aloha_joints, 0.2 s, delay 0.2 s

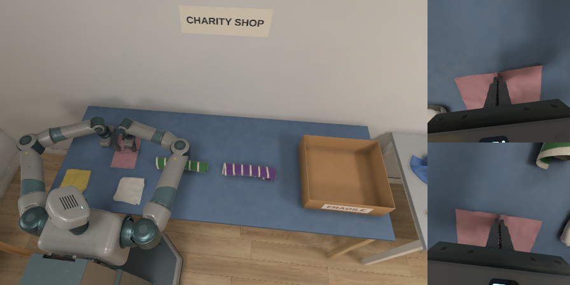R joints 87 13 -88 88 89 -85 -19, 617 39 835, 0 12 -99, -100 -6 0, 3. L joints 89 35 -91 101 91 -82 -22, 612 137 835, 1 -12 -99, 100 5 0, 3. Torso joints 594. Base. Camera -157 -568 2245, 53 7 -85, 11 -99 -2
[1.555, 0.616, -1.589, 1.764, 1.589, -1.436, -0.377, 0.02, 1.517, 0.236, -1.530, 1.539, 1.549, -1.484, -0.327, 0.02, 0.594, 0.000, 0.000, 0.000]

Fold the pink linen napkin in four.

[1.559, 0.616, -1.586, 1.766, 1.595, -1.442, -0.375, 0.00, 1.521, 0.236, -1.526, 1.537, 1.556, -1.490, -0.329, 0.03, 0.593, 0.000, 0.000, 0.000]
